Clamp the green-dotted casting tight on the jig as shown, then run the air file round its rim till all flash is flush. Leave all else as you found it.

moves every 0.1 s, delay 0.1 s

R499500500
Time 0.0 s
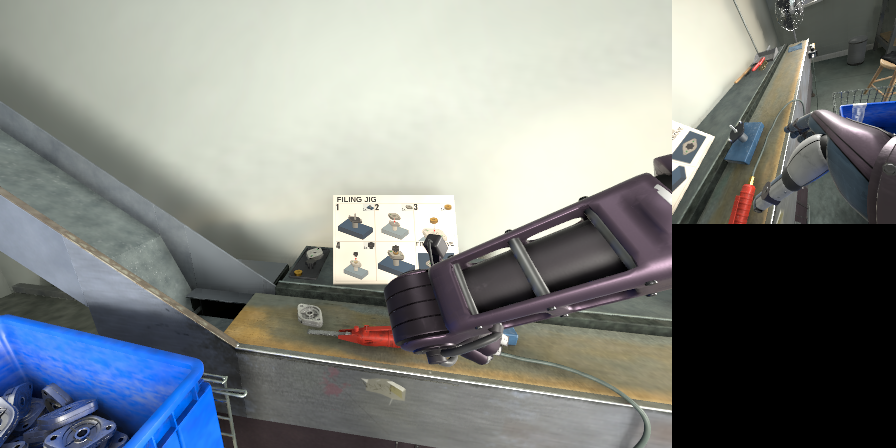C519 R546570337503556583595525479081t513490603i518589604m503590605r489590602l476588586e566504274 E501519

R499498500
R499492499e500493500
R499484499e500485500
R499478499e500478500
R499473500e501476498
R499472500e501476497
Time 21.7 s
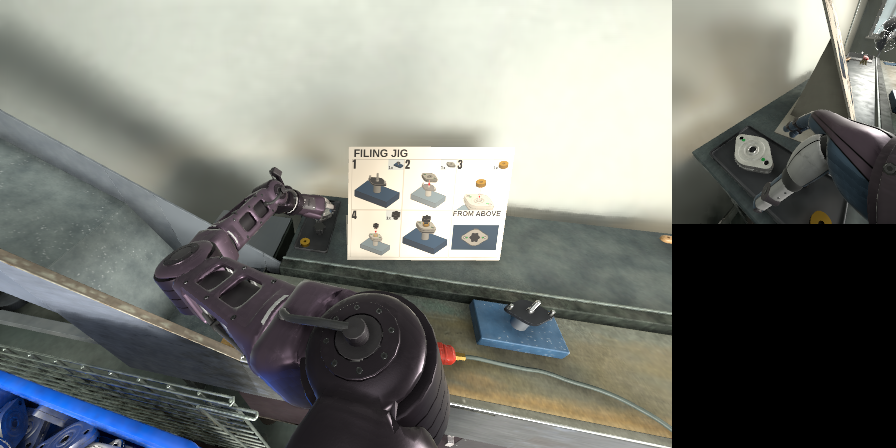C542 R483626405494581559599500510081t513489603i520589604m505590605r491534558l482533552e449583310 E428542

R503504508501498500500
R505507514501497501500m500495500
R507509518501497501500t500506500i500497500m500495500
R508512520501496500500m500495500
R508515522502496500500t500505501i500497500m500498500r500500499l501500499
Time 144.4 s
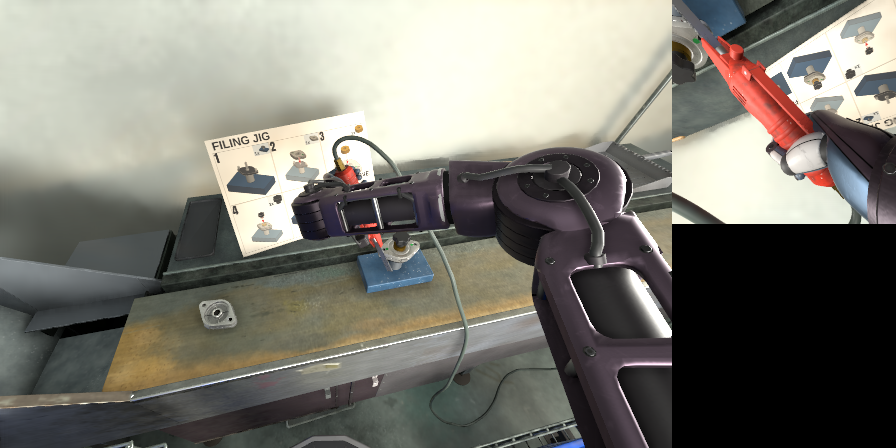C545 R514582365569491571451566557000t532547585i523546598m505526578r493525580l484532578e550542296 E522545

R503497502504498497500m500499494r500498497
Rt502516486r501498496
Rr501497495
Rr501497494
Rt501516487
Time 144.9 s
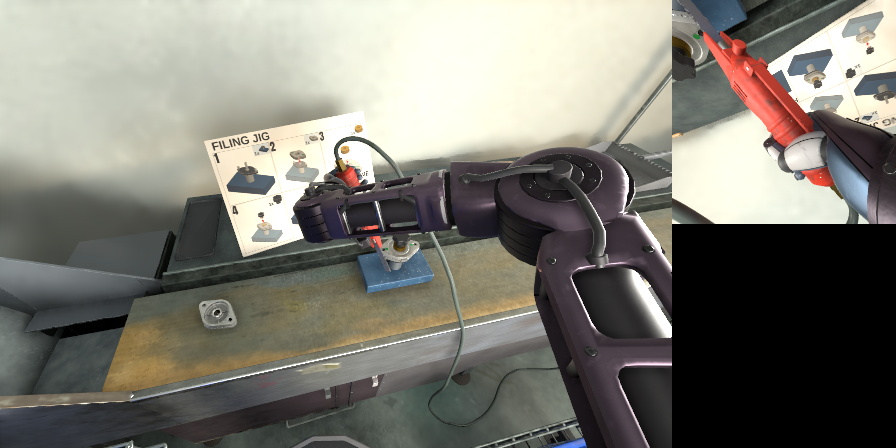C545 R515582365569489572451565557000t538549583i523546598m505526577r493524579l484532578e550542296 E522545

Rt501516487
Rt501515487
Rt500515486
Rt500515486
Rt499515487m500500495l502497496
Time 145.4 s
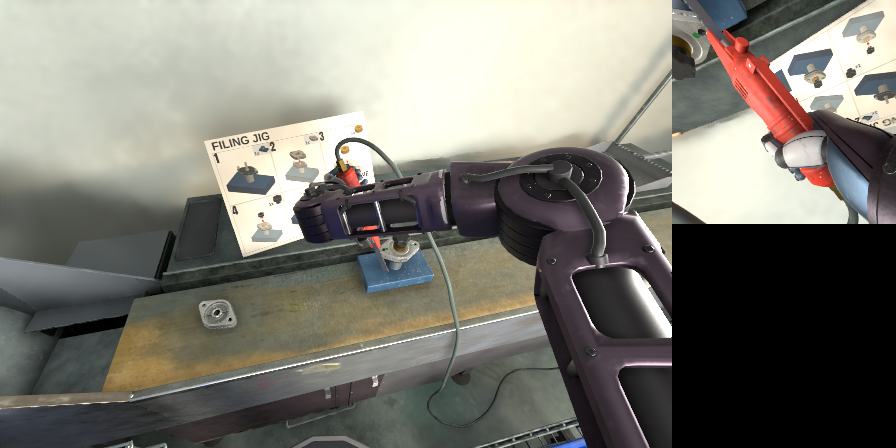C545 R515582365569489572451565558000t541550581i523546598m505525576r494523577l484530577e550542296 E522545

R501498501501499498500
R501498502500499497500
R501497503499500497500
R501498504499500497500e498503501
R501498504499500497500e500505501
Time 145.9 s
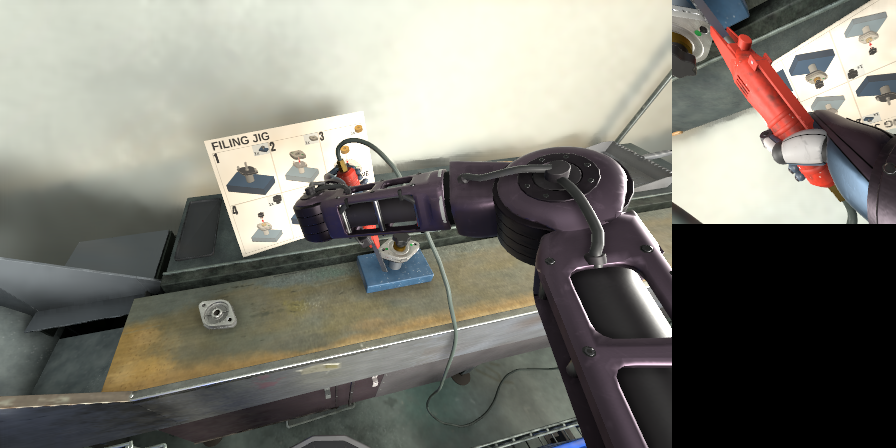C545 R515582366569488572453567557000t544551580i523545598m506524575r494523577l484530576e549542296 E522545

R501498503499500497500e500505501
R501498503e499504501
hold
R499499500500497498500
R497499499500494497500
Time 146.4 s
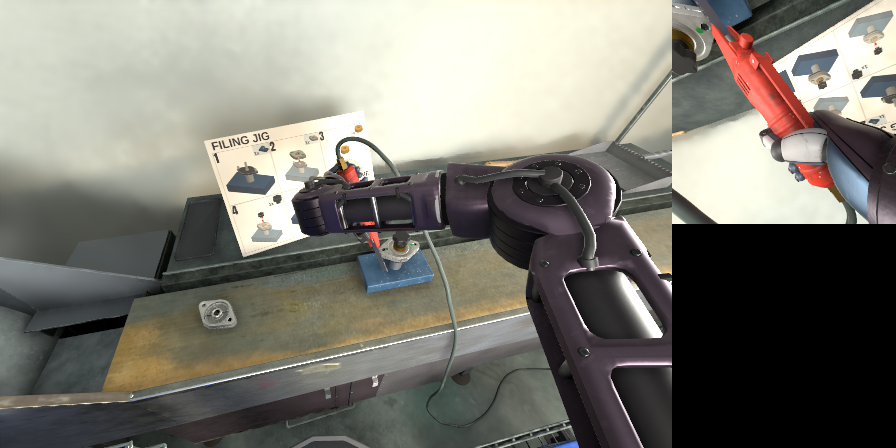C545 R515582367569489572454569555000t544551580i523545598m506524575r494522577l484530576e549544296 E522545

R495499498499492497500e508505500
R496499497500492497500e510507500
R497499496500493498500e511505499
R499499496501493499500e513503498
R500498496501493499500e514505498
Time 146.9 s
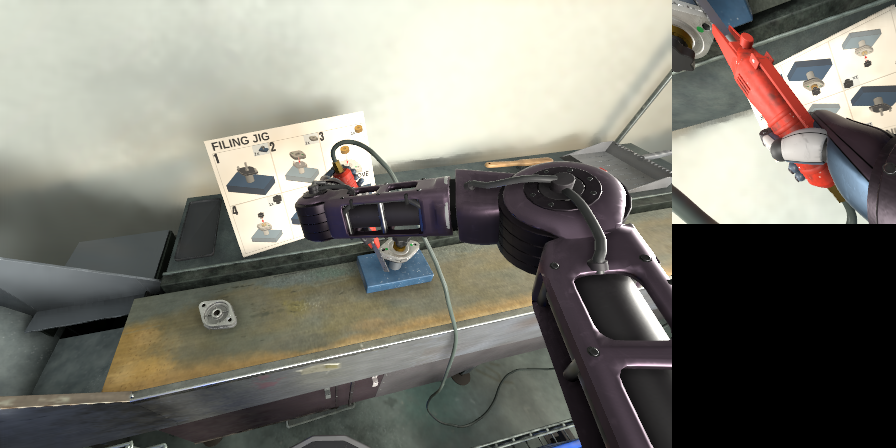C545 R512582366561488578450571550000t545551580i523545598m506524575r494522577l484529576e553546296 E522545

R501497496502494500500e514507498
R501497497e512507498
R502498499501497499500e508508499
Re507508499
R502498500501499499500
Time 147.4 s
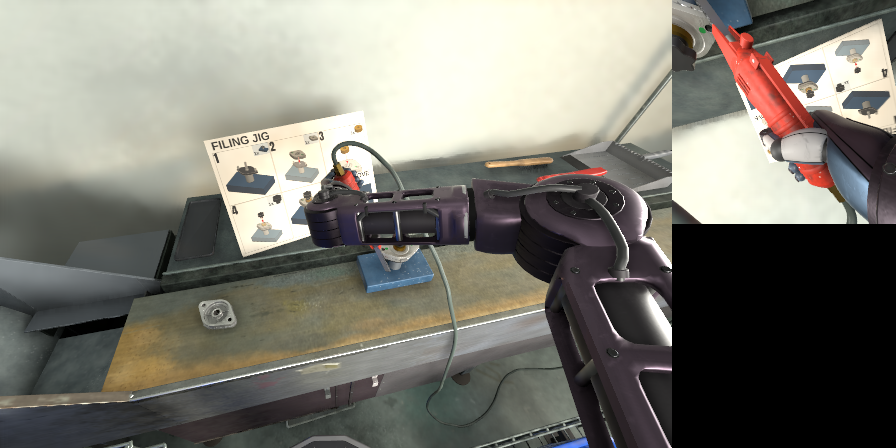C545 R513582365556488582446571546000t545551580i523545598m506524575r494522577l484529576e558550296 E522545

Re503509500
hold
R501498500e502508500
R501498500
hold
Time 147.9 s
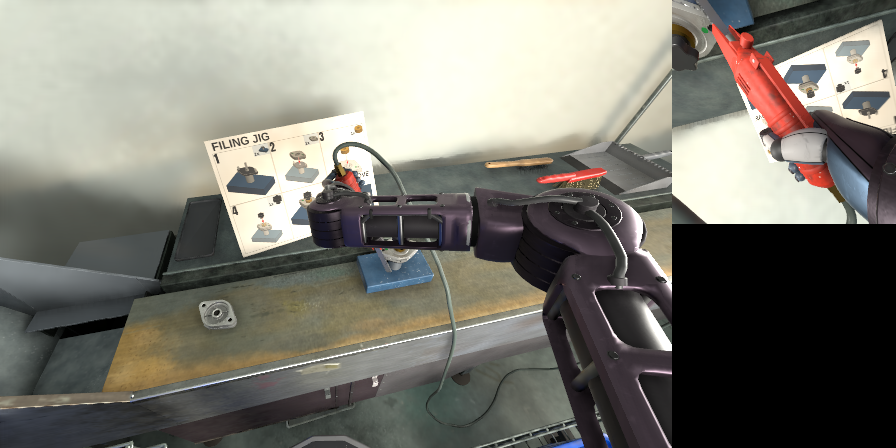C545 R513582364556488582446570547000t545551580i523545598m506524575r494522577l484529576e559554296 E522545

R501498500
R501498500
hold
R501498500
Re500496500
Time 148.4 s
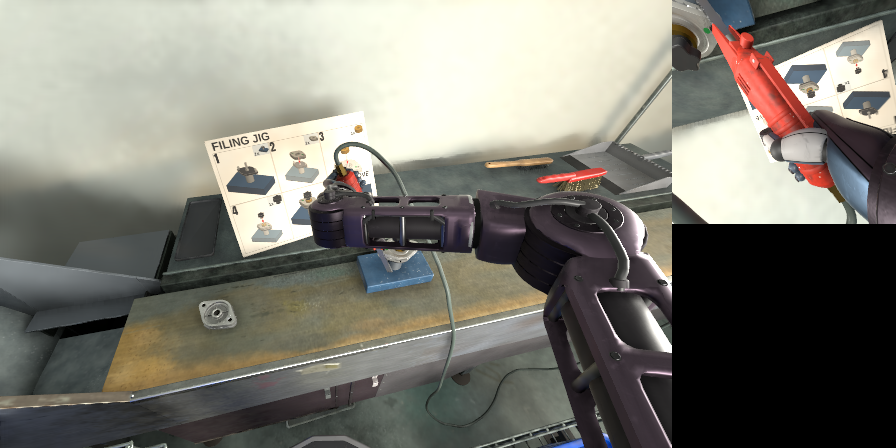C545 R513582364556488582446570547000t545551580i523545598m506524575r494522577l484529576e560553295 E522545

R501498500
R501498500
hold
R501498500
R501498500
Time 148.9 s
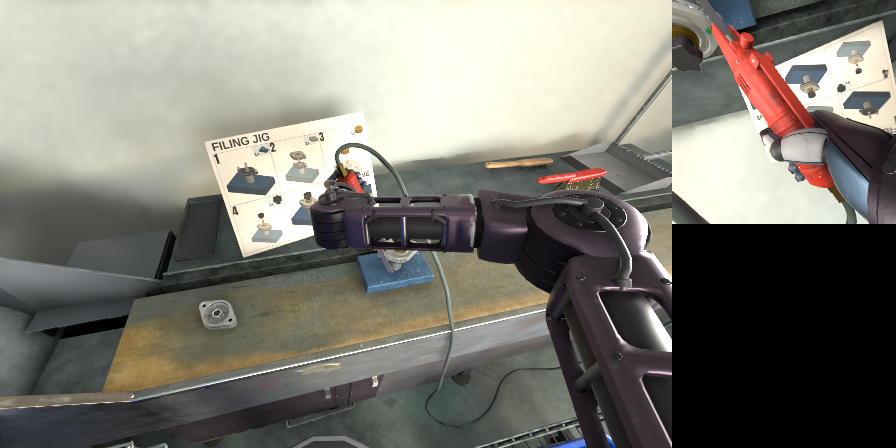C545 R514582364556488582446570547000t545551580i523545598m506524575r494522577l484529576e560553295 E522545

hold
R501498500
R501498500
hold
R501498500
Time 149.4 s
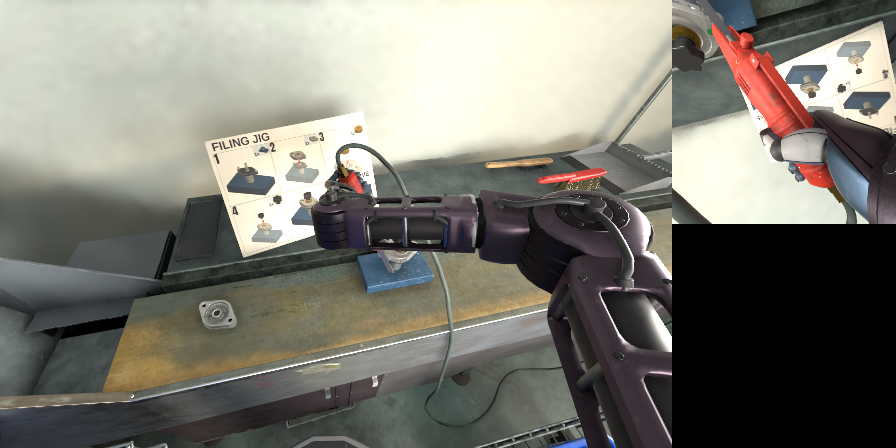C545 R514582364556488582446570547000t545551580i523545598m506524575r494522577l484529576e560553295 E522545

R502498500
hold
hold
hold
R501498500
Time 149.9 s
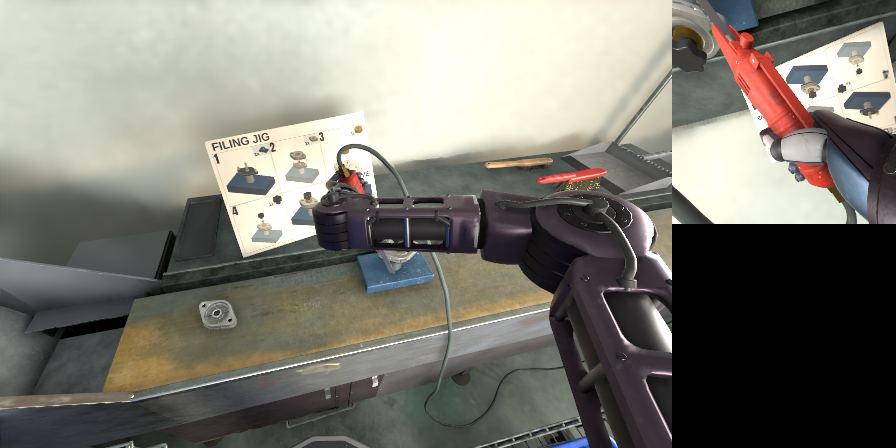C545 R515582364556488582446570547000t545551580i523545598m506524575r494522577l484529576e561553295 E522545

hold
R502498500
hold
hold
hold
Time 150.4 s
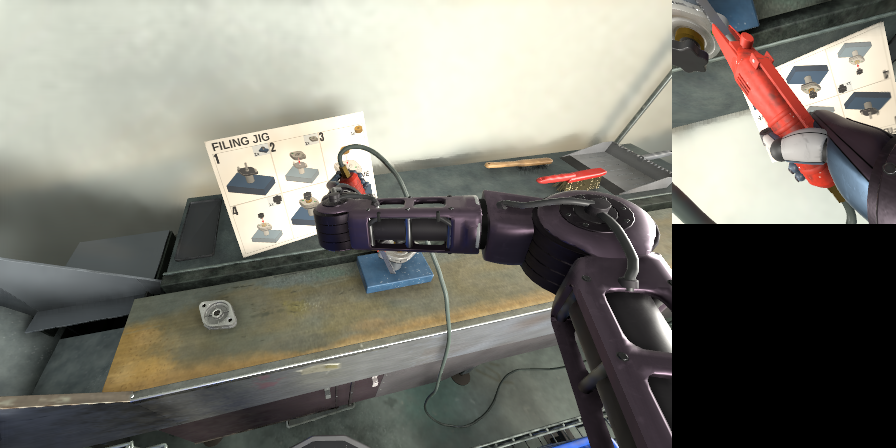C545 R515583363556488582446570547000t545551580i523545598m506524575r494522577l484529576e561553295 E522545

hold
hold
hold
hold
hold
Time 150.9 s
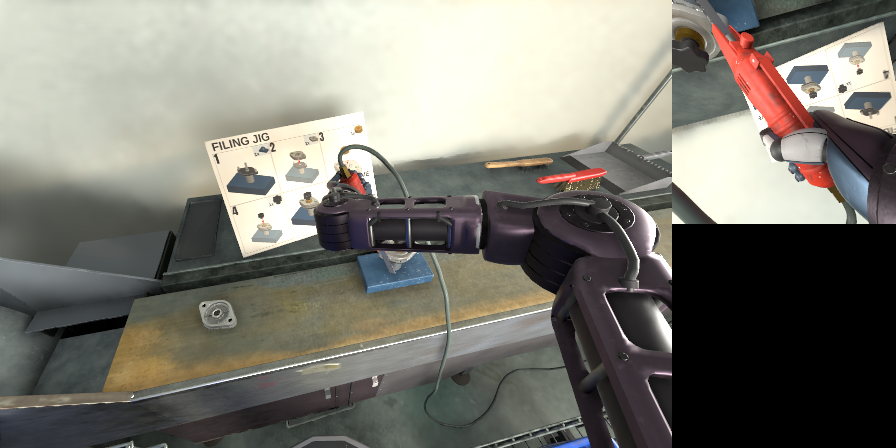C545 R515583363556488582446570547000t545551580i523545598m506524575r494522577l484529576e561553295 E522545

hold
hold
R500497500502499498500
R500497499503498496500
R500497499503498495500
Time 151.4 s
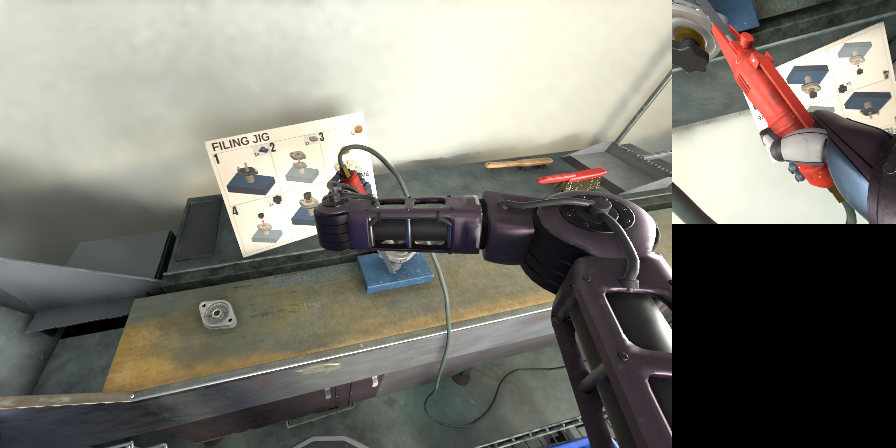C545 R515582363556487582447570547000t545551580i523545598m506524575r494522577l484529576e561553295 E522545

R500497500503498495500
R500497500504498495500
R500497500504498496500
R501497500503498497500
hold
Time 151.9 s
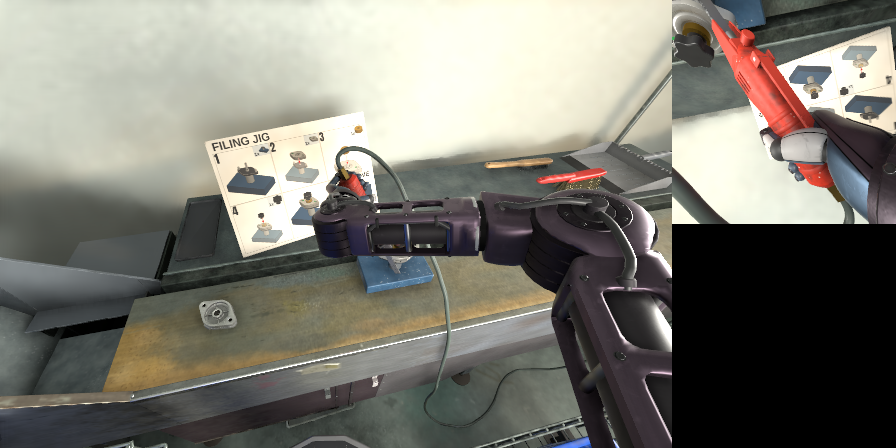C545 R515582362554482582450572548000t545552579i523545598m506524575r494523577l484530577e561552295 E522545

hold
hold
hold
R501497501
R502497501
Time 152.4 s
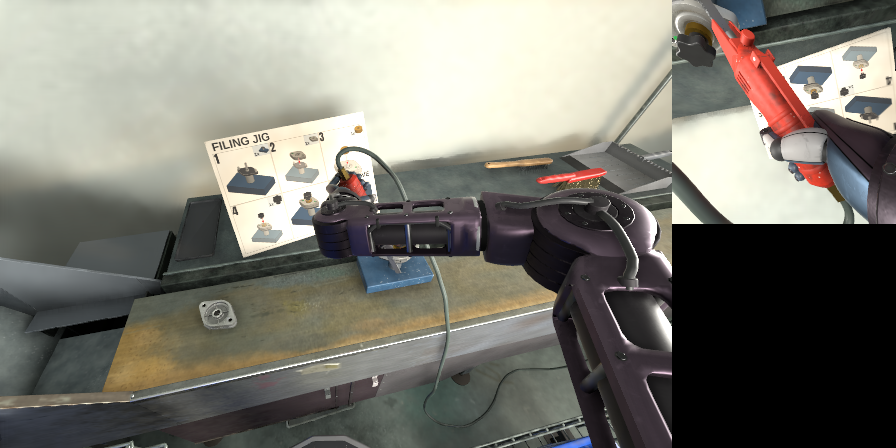C545 R515582362554482583450572548000t545552579i523545598m506524575r494523577l484530577e561552295 E522545

Re502496499
hold
R501498502
hold
hold
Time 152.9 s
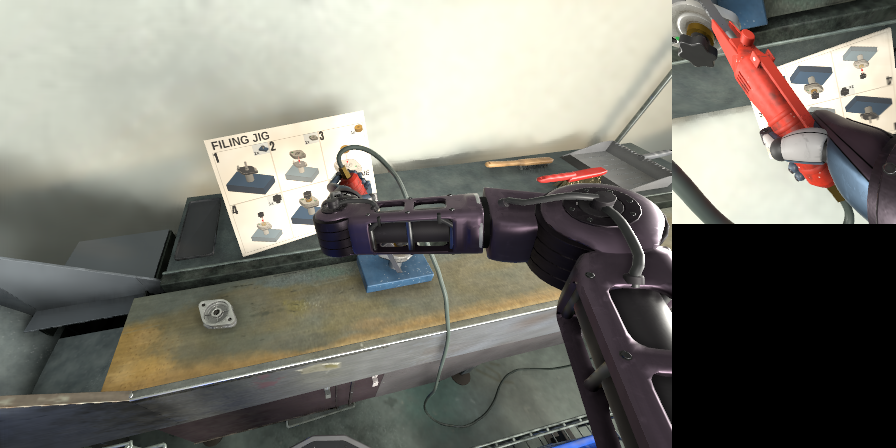C545 R515581362554482583450572548000t545552579i523545598m506524575r494523577l484530577e561551295 E522545

R501498501
hold
R501497501
R501497501
hold
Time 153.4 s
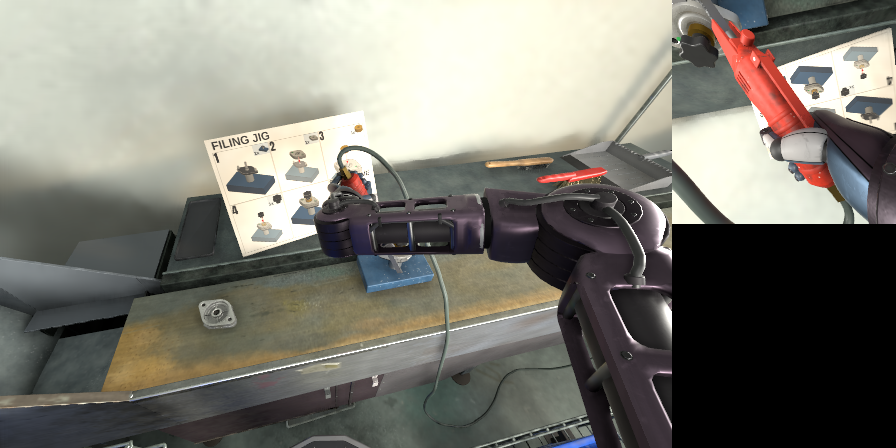C545 R516581362554482583450572548000t545552579i523545598m506524575r494523577l484530577e562551295 E522545

R501498501
hold
R502498502
hold
R501497501
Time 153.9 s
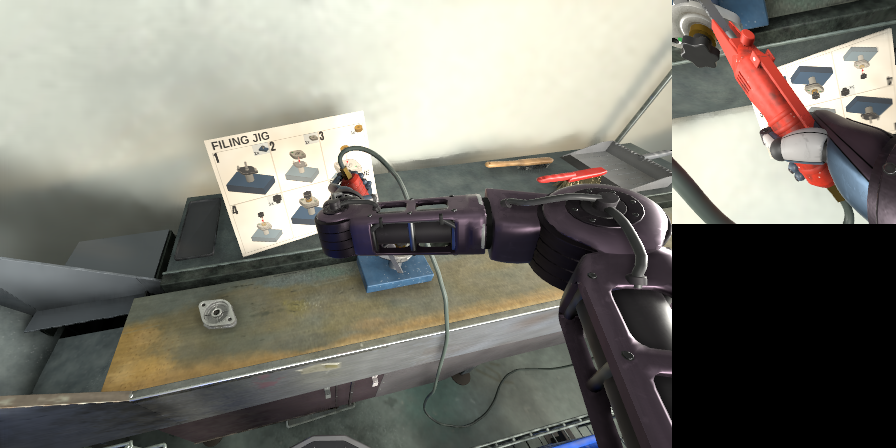C545 R516581362554482583450572548000t545552579i523545598m506524575r494523578l484530577e562551295 E522545

R501497501
hold
hold
hold
R501497501
